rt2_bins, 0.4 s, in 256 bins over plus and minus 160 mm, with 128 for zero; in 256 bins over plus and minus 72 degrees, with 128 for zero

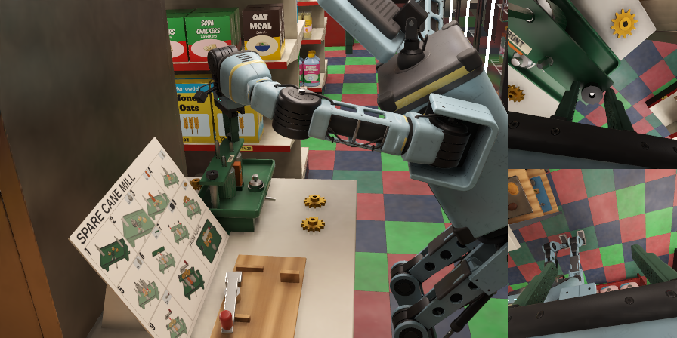R 293 -318 299, 0 0 -100, 0 -100 0, 110. L 600 72 155, -1 -1 -100, 55 -83 0, 37. Base. Camera 247 1469 741, 19 -88 -44, -98 -18 -7

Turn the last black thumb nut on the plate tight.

0 128 128 128 128 128 128 0 128 128 127 129 129 210 170 128 128 128
